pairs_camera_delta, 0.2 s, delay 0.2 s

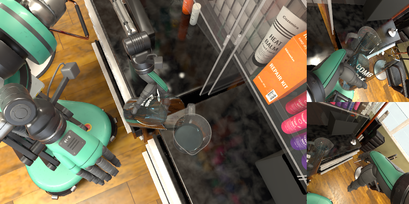R -129 107 640, -1 29 96, 81 57 -17, 96, tips 15 -12 123, 21 106 124, 4 106 125, -13 107 122, -28 104 102. L -9 31 903, -28 93 25, -81 -9 -59, 94, tips 13 9 123, 20 -100 125, 4 -98 125, -13 -98 121, -28 -92 108. Camera 1030, 1 -29 -96

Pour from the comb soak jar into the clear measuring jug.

R: position x=-1 y=+0 z=+0 rotation rx=+0.0 ry=+0.1 rz=+0.0 | L: position x=+3 y=+3 z=-8 rotation rx=+2.7 ry=-6.4 rz=+1.6 grip=-15 thumb thumb_x=+3 thumb_y=-49 thumb_z=+1 index index_x=+0 index_y=+26 index_z=+3 middle middle_x=+0 middle_y=+21 middle_z=-1 ring ring_x=+0 ring_y=+8 ring_z=+1 little little_x=+0 little_y=+0 little_z=+1
